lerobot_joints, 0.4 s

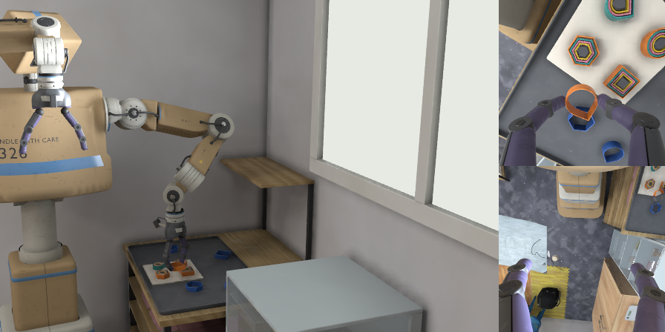R joints 145 -16 -98 72 -84 57 87, 283 25 513, 0 0 -100, 0 100 0, 126, tips 0 -74 146, 0 74 147. L joints 11 83 -71 131 -41 -42 61, 105 400 72, 1 0 -100, -57 82 0, 38, tips 0 27 146, 0 -27 146. Torso joints 591. Base. Camera 1780 -155 781, -88 43 -21, 43 90 1
{"right_j1.pos": 145.3, "right_j2.pos": -16.4, "right_j3.pos": -98.3, "right_j4.pos": 72.0, "right_j5.pos": -84.3, "right_j6.pos": 57.5, "right_j7.pos": 87.3, "right_grip.pos": 100, "right_thumb_x.pos": 0.0, "right_thumb_y.pos": -74.4, "right_thumb_z.pos": 146.1, "right_index_x.pos": 0.0, "right_index_y.pos": 73.6, "right_index_z.pos": 146.7, "left_j1.pos": 10.7, "left_j2.pos": 82.6, "left_j3.pos": -70.7, "left_j4.pos": 130.9, "left_j5.pos": -40.5, "left_j6.pos": -41.8, "left_j7.pos": 61.3, "left_grip.pos": 30, "left_thumb_x.pos": 0.0, "left_thumb_y.pos": 27.2, "left_thumb_z.pos": 145.8, "left_index_x.pos": 0.0, "left_index_y.pos": -27.2, "left_index_z.pos": 146.3, "t1.pos": 590.7, "forward.pos": 0.0, "left.pos": 0.0, "turn_left.pos": 0.0}

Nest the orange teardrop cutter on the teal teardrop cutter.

{"right_j1.pos": 145.3, "right_j2.pos": -16.5, "right_j3.pos": -98.3, "right_j4.pos": 71.9, "right_j5.pos": -84.3, "right_j6.pos": 57.5, "right_j7.pos": 87.3, "right_grip.pos": 100, "right_thumb_x.pos": 0.0, "right_thumb_y.pos": -74.4, "right_thumb_z.pos": 146.1, "right_index_x.pos": 0.0, "right_index_y.pos": 73.6, "right_index_z.pos": 146.8, "left_j1.pos": -8.8, "left_j2.pos": 84.0, "left_j3.pos": -82.5, "left_j4.pos": 133.7, "left_j5.pos": 2.8, "left_j6.pos": -49.6, "left_j7.pos": 56.6, "left_grip.pos": 18, "left_thumb_x.pos": 0.0, "left_thumb_y.pos": 18.5, "left_thumb_z.pos": 143.8, "left_index_x.pos": 0.0, "left_index_y.pos": -14.5, "left_index_z.pos": 142.9, "t1.pos": 590.7, "forward.pos": 0.0, "left.pos": 0.2, "turn_left.pos": 0.0}
